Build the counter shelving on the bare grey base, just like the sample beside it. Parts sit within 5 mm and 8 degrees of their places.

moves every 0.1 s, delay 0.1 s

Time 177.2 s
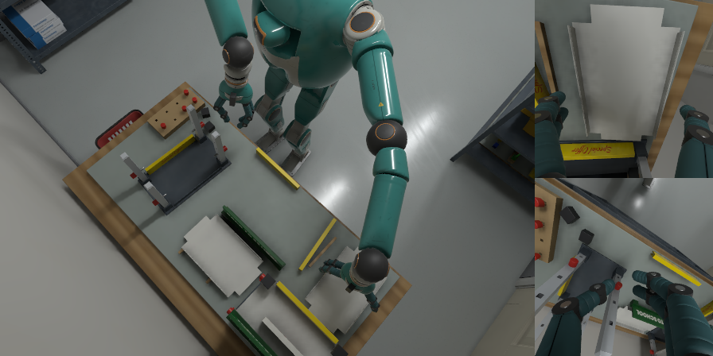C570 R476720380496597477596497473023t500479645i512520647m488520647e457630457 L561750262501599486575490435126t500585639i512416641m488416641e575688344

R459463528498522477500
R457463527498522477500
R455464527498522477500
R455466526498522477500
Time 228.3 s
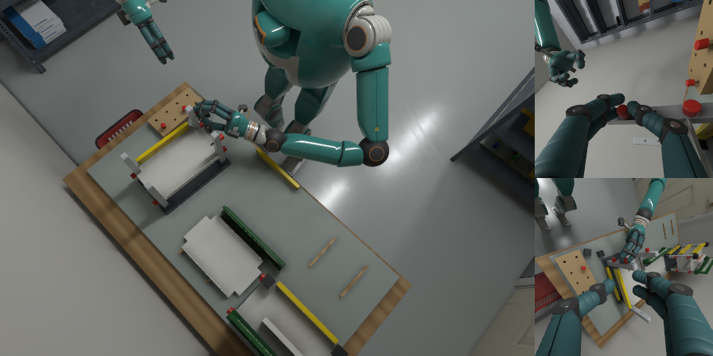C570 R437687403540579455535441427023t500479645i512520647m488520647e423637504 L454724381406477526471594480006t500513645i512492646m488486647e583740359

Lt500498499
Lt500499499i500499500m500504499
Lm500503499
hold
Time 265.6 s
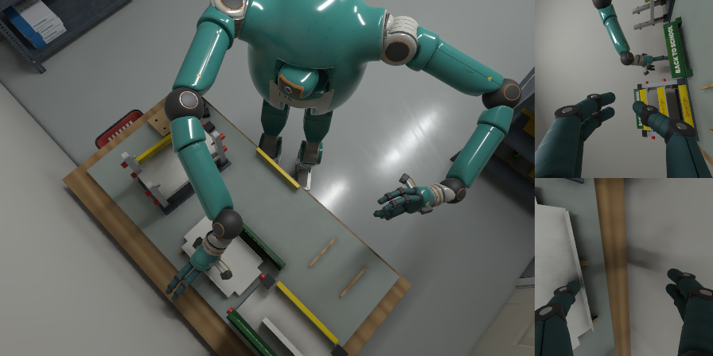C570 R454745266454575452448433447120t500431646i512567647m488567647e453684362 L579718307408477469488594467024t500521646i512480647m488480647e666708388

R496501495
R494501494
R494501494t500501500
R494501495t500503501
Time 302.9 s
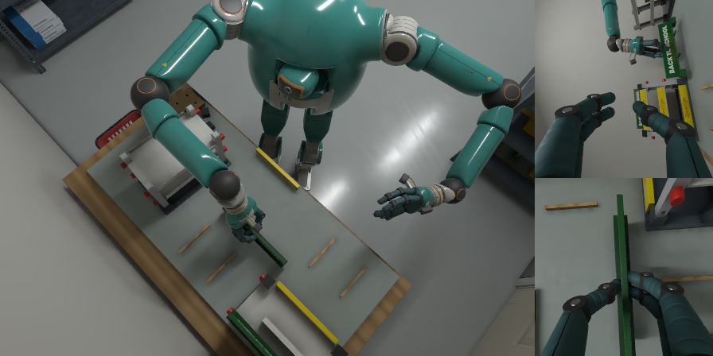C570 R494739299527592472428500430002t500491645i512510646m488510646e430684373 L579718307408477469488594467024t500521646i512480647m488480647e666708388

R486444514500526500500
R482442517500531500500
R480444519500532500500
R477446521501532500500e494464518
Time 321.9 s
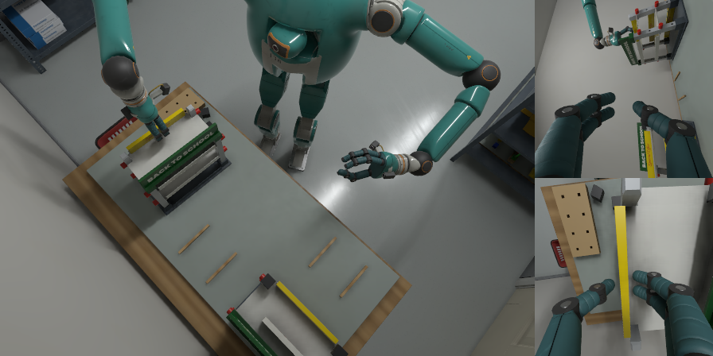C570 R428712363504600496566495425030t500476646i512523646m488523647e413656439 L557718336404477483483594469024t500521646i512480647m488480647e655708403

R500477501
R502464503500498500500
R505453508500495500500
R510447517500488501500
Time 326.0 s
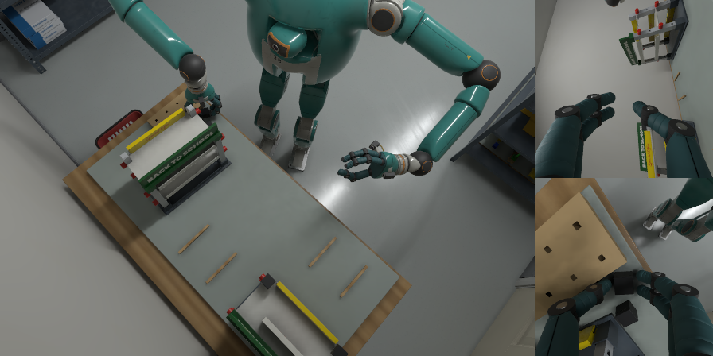C570 R452758402500600500597500526029t500477646i512523647m488523647e402670449 L557718336404477483483594469024t500521646i512480647m488480647e655708403

Rt500505500i500495500m500495500
Rt500501500i500495500m500495500
Rt500505498i500498499m500497499
Rt500511496i500494498m500494498
R500498500t500516493i500490496m500490496
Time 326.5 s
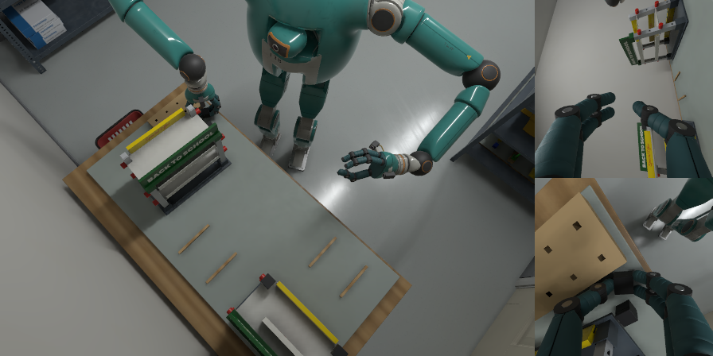C570 R452758402500600500597500526023t500480646i512520647m488520647e402670449 L557718336404477483483594469024t500521646i512480647m488480647e655708403

R500491500t500516494i500489496m500489496
R500483500i500488496m500487496
R501471499500497500500e501484508
R502460498500494500500e502479510
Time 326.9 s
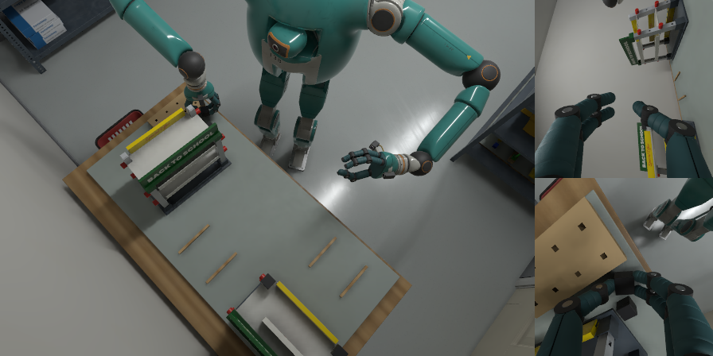C570 R452753402500600500597500526021t500482645i512520647m488519647e402666451 L557718336404477483483594469024t500521646i512480647m488480647e655708403

R504451497500492500500i500488496
R505445495500490500500
R504442492500488500500
R503442489501488500500
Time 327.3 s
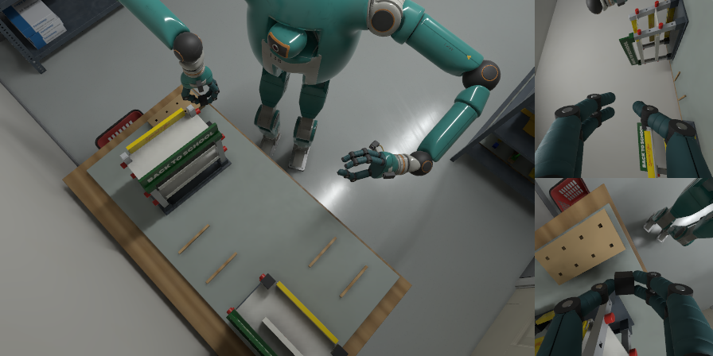C570 R454730401500600499592500539021t500482645i512519647m488519647e404658455 L557718336404477483483594469024t500521646i512480647m488480647e655708403

R502444484501488500500
R500446479501489500500e513483490
R497449472500489500500e517482485
R494456467500488500500
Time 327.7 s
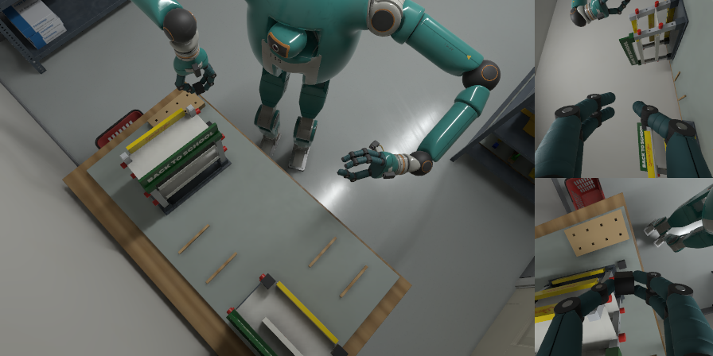C570 R454706393500600500584500554021t500482645i512519647m488519647e410650451 L557718336404477483483594469024t500521646i512480647m488480647e655708403

R492479466500489500500
R490501469500492501500
R492514479500495501500
R496517491
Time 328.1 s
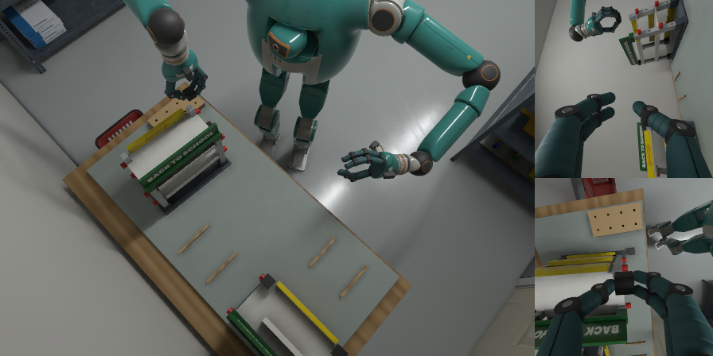C570 R451699379500600501575499566021t500482645i512519647m488519647e414651443 L557718336404477483483594469024t500521646i512480647m488480647e655708403

R499511499
hold
hold
hold
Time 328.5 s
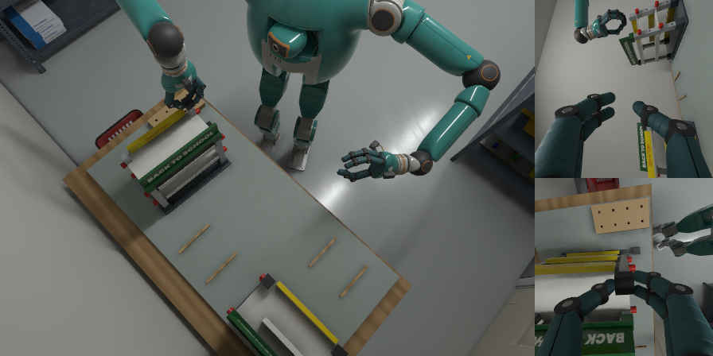C570 R450703378500600501575500567021t500482645i512519647m488519647e413652443 L557718336404477483483594469024t500521646i512480647m488480647e655708403

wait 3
R500501500
R500503499500500499500
R499504499500499498500
R499504500500499498500
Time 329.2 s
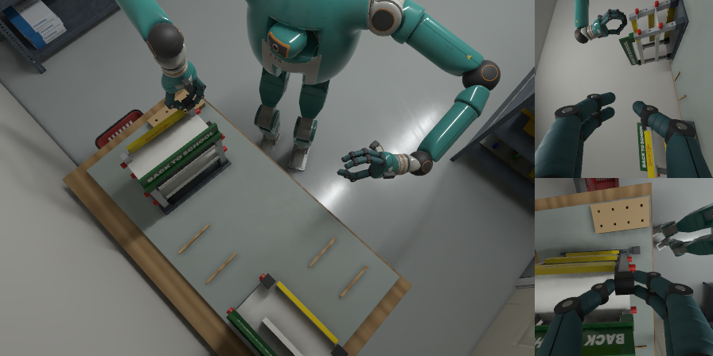C570 R450704378501600501574499567021t500482645i512519647m488519647e413653443 L557718336404477483483594469024t500521646i512480647m488480647e655708403

R500504500501500498500
R500504500501500498500
R500505500
R500505500
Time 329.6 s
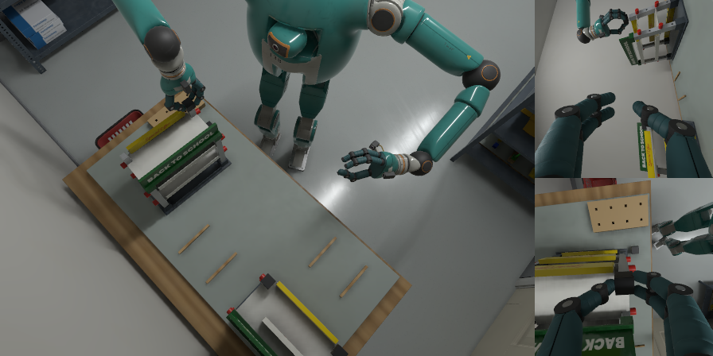C570 R450706378504600501574496567021t500482645i512519647m488519647e412654443 L557718336404477483483594469024t500521646i512480647m488480647e655708403

R500505500
R500505500
R500506500
R500506500
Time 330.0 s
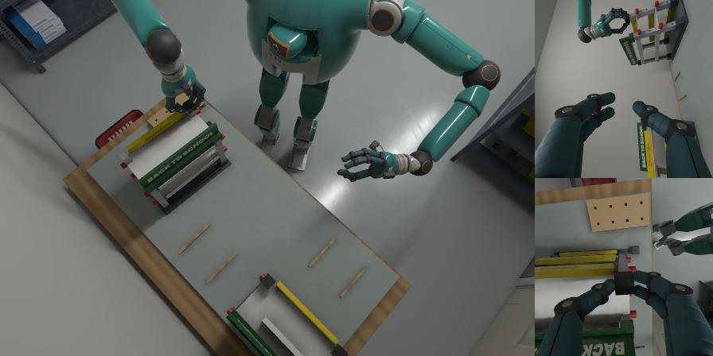C570 R450708378503600501574497567021t500482645i512519647m488519647e412655443 L557718336404477483483594469024t500521646i512480647m488480647e655708403

R500505500
R500505500
R500504500
hold
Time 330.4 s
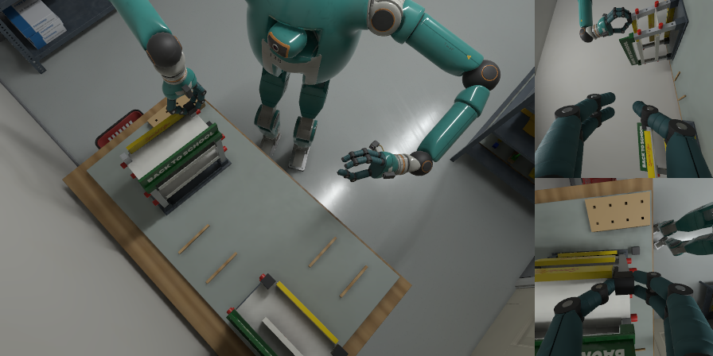C570 R450710378504600501574496567021t500482645i512519647m488519647e411655443 L557718336404477483483594469024t500521646i512480647m488480647e655708403

hold
hold
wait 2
Rt500507498i500494498m500493498
R500500500500501500500t500499500i500499500m500499500
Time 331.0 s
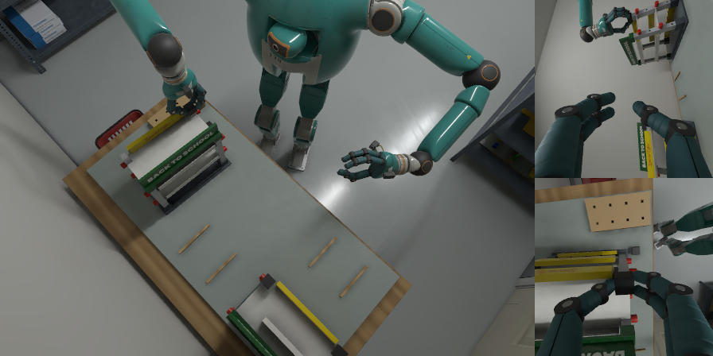C570 R450710378503600501574497567021t500481645i512520647m488519647e411655443 L557718336404477483483594469024t500521646i512480647m488480647e655708403

Rt500499500i500502500m500502500
R500500500500500500500t500498500i500503500m500503500
Rt500497500i500504500m500504500
Rt500495500i500504500m500504500
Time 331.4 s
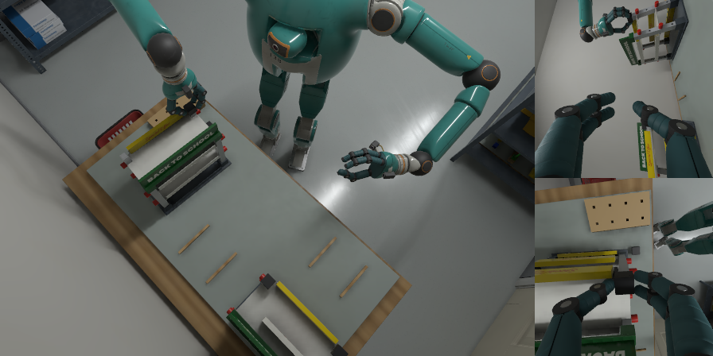C570 R450710378503600501574497567027t500478646i512522647m488522647e411655443 L557718336404477483483594469024t500521646i512480647m488480647e655708403

R500496500
R499491500i500501500
R500483500
R500477499498499499500
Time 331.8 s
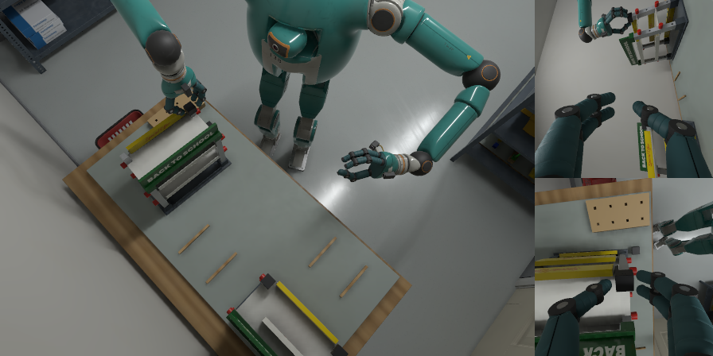C570 R450706378504600501574497567034t500474646i512525647m488525647e412654443 L557718336404477483483594469024t500521646i512480647m488480647e655708403

R499467495490499495500
R499458491481498491500
R511454493478496485500e488494530
R527455496478493480500
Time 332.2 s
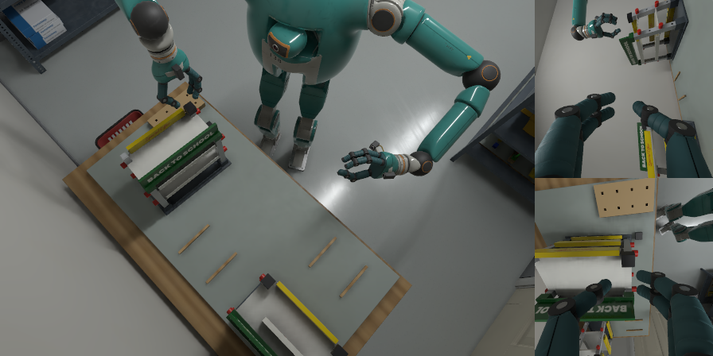C570 R452689375517596479572503570034t500474646i512525647m488525647e409652452 L557718336404477483483594469024t500521646i512480647m488480647e655708403

R540459500481492477500
R545466504486492477500
R547467507489492475500
R547468509491493474500
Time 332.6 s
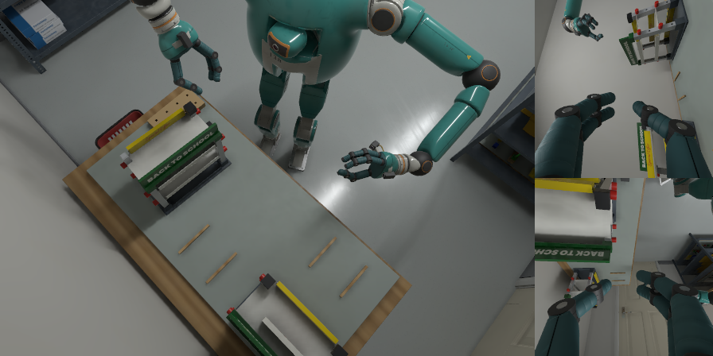C570 R472672376551577462563497578034t500474646i512525647m488525647e405653458 L557718336404477483483594469024t500521646i512480647m488480647e655708403

R547468510493495473500
R547466510495496472500
R543465507498499469500
R540465504501503466500e498506499
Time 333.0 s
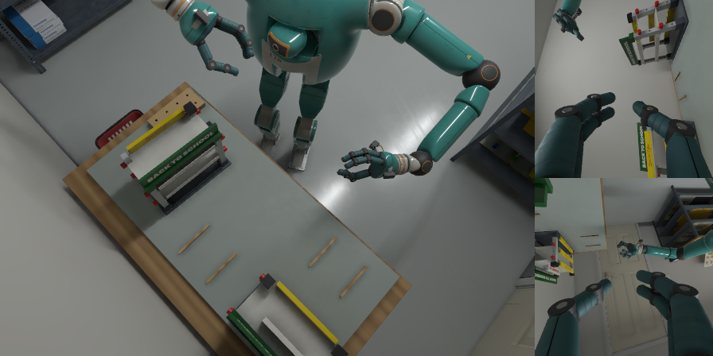C570 R492657380579546460554478582034t500474646i512525647m488525647e403657459 L557718336404477483483594469024t500521646i512480647m488480647e655708403

R531470498505507467500
R522476491508512468500
R511488483512516472500
R503499478515518476500
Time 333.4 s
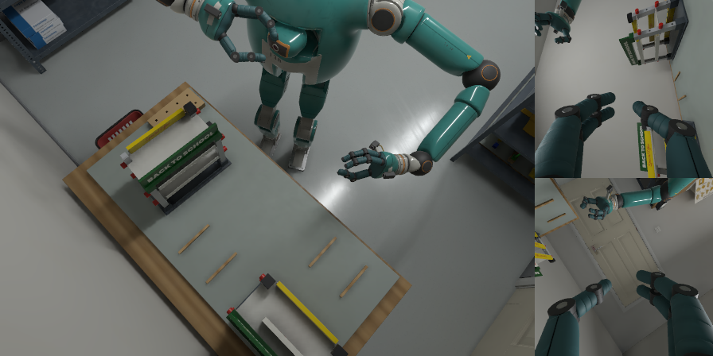C570 R502646376585513449549445568034t500474646i512525647m488525647e403657459 L557718336404477483483594469024t500521646i512480647m488480647e655708403

R497509478515518482500
R494517481514517488500
R491520483514515491500
R489526485515515494500
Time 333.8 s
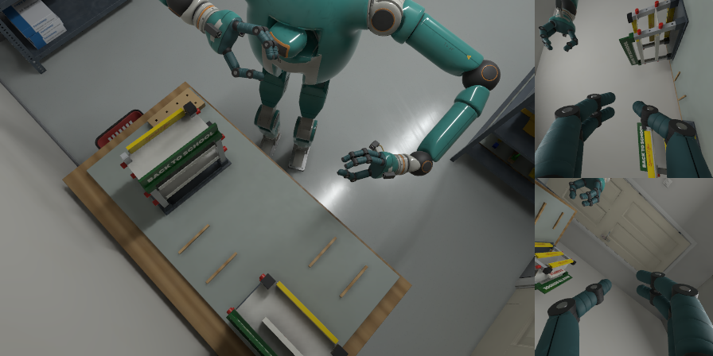C570 R500652367572509432548423541034t500474646i512525647m488525647e408646463 L557718336404477483483594469024t500521646i512480647m488480647e655708403

R487533487517516497500
R485537488517516498500
R482545491519517500500
R480552495521518502500e535467499
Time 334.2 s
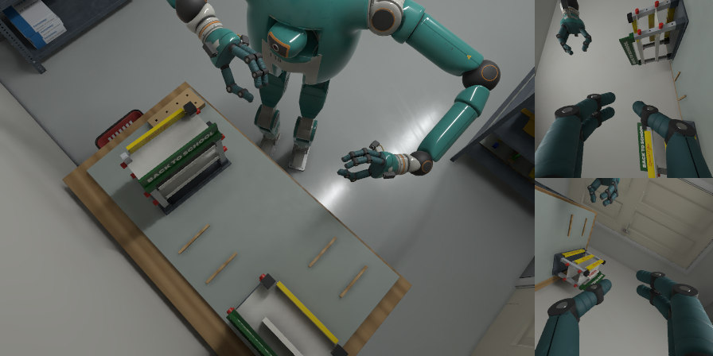C570 R493669362556525421551414508034t500474646i512525647m488525647e419630465 L557718336404477483483594469024t500521646i512480647m488480647e655708403

R479554501522517504500e535471497
R479554505521515506500e534476494
R483542509517512506500e527482495
R487532509513509505500e516491495
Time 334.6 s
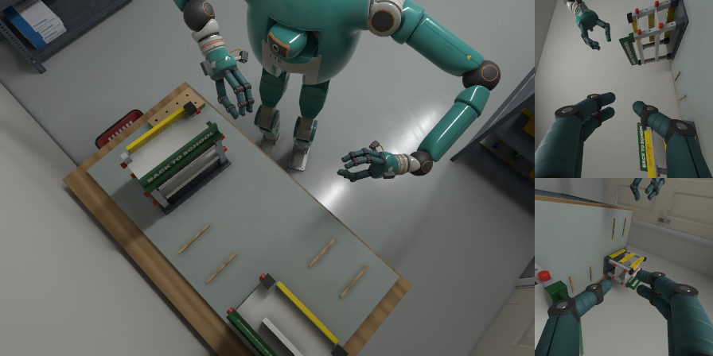C570 R484691363535551422554421472034t500474646i512525647m488525647e432621464 L557718336404477483483594469024t500521646i512480647m488480647e655708403

R490527509511506504500e508496494
R489529510512506504500e505499492
R488528513513506505500e504499494
R487532516514506506500e504501492
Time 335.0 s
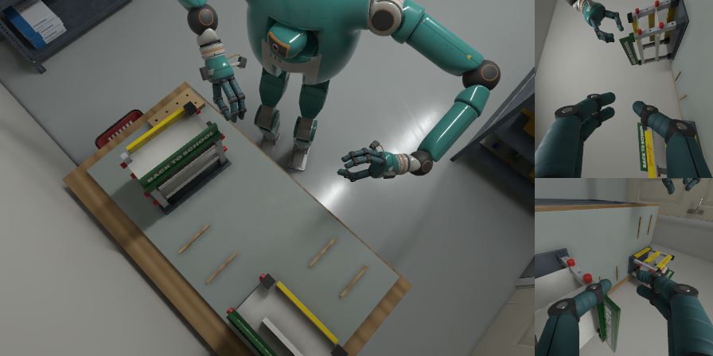C570 R479703368524566429556431454034t500474646i512525647m488525647e434620461 L557718336404477483483594469024t500521646i512480647m488480647e655708403

R486533518515507507500e505501491
R483537524518507509500e501505488
R480541530521507510500e490512486
R478541534522506511500e481520484
